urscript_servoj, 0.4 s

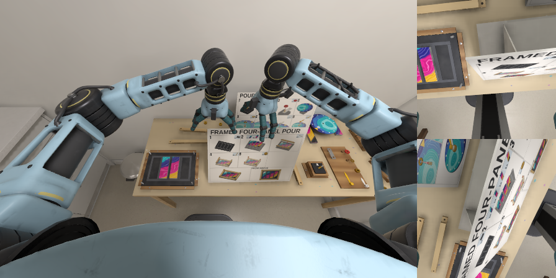R joints 71 45 -66 107 80 -104 -141, 460 -180 320, 0 0 -100, -95 -31 0, 112, tips 19 -75 126, 19 75 126, -19 75 126, -19 -75 126. L joints 80 12 -77 91 -100 101 -19, 440 -20 320, 0 0 -100, -10 -100 0, 112, tips 19 75 126, 19 -75 126, -19 -75 126, -19 75 126. Torso joints 842. Base. Head 0 57. Camera 124 -1 728, 54 0 -84, 0 -100 0
servoj([1.2439, 0.7922, -1.1452, 1.8645, 1.4010, -1.8149, -2.4575]) # right
rq_move(0) # right
set_thumb([0.019, -0.075, 0.126]) # right
set_index([0.019, 0.075, 0.126]) # right
set_middle([-0.019, 0.075, 0.126]) # right
set_ring([-0.019, -0.075, 0.126]) # right
servoj([1.3970, 0.2117, -1.3447, 1.5871, -1.7405, 1.7584, -0.3265]) # left
rq_move(0) # left
set_thumb([0.019, 0.075, 0.126]) # left
set_index([0.019, -0.075, 0.126]) # left
set_middle([-0.019, -0.075, 0.126]) # left
set_ring([-0.019, 0.075, 0.126]) # left
set_torso([0.842])
set_base([0.000, 0.000, 0.0000])
set_head([0.0014, 1.0009])

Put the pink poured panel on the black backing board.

servoj([1.2432, 0.7946, -1.1445, 1.8646, 1.4015, -1.8138, -2.4595]) # right
set_middle([-0.019, 0.076, 0.126]) # right
servoj([1.3975, 0.2090, -1.3453, 1.5839, -1.7408, 1.7588, -0.3266]) # left
set_index([0.019, -0.075, 0.125]) # left
set_middle([-0.019, -0.074, 0.125]) # left
set_ring([-0.019, 0.075, 0.125]) # left
set_base([0.020, -0.078, -0.0007])
set_head([0.0041, 0.9998])
